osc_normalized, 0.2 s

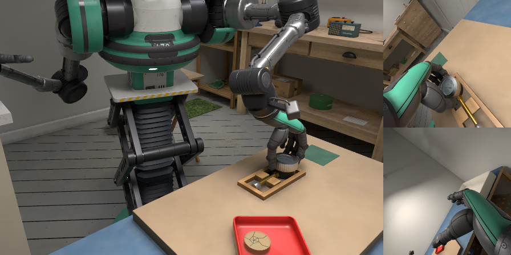R 318 -386 1099, 70 71 11, 71 -70 4, 96, tips 15 -12 123, 21 106 124, 4 106 125, -13 107 122, -28 104 102. L 522 151 878, -1 0 -100, 8 -100 0, 50, tips 16 -16 124, 22 -82 125, 4 -80 125, -12 -77 122, -28 -79 109. Base. Camera 1026 -290 1248, -84 36 -41, 39 92 1

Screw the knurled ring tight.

[0.000, 0.000, 0.000, 0.000, 0.000, 0.000, -1.00, 0.000, 0.000, 0.000, 0.000, 0.000, 0.000, 0.000, 0.000, 0.000, 0.000, 0.000, 0.000, 0.000, 0.000, 0.000, 0.004, -0.002, 0.001, -0.022, -0.007, -0.605, 0.27, -0.004, 0.007, 0.006, -0.001, -0.007, 0.000, 0.000, 0.000, 0.000, 0.000, 0.000, 0.000, 0.000, 0.000, 0.000, 0.000, 0.000, 0.000]
